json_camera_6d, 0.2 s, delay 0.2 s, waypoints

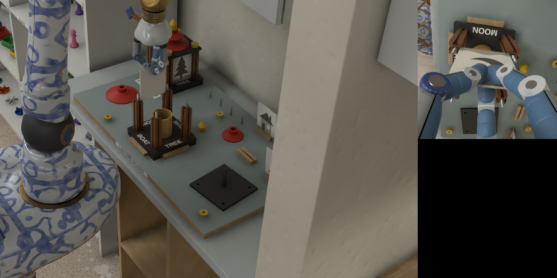R -144 -183 1769, -8 73 67, 97 -10 23, 0, tips 0 -7 146, 3 3 147, -11 5 146. Base. Camera 1173, 5 -78 -62
{"arm": {"position": [-0.144, -0.183, 1.769], "rotation": [-0.236, -0.670, 0.703, 0.968, -0.102, 0.228], "gripper": 0.000, "thumb": [0.000, -0.007, 0.146], "index": [0.003, 0.003, 0.147], "middle": [-0.011, 0.005, 0.146]}, "base": [0.000, 0.000, 0.000]}

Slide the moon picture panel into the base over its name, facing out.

{"arm": {"position": [-0.144, -0.183, 1.769], "rotation": [-0.229, -0.668, 0.708, 0.971, -0.101, 0.218], "gripper": 0.010, "thumb": [0.000, 0.009, 0.137], "index": [-0.018, -0.011, 0.131], "middle": [0.008, -0.005, 0.133]}, "base": [0.000, 0.000, 0.000]}
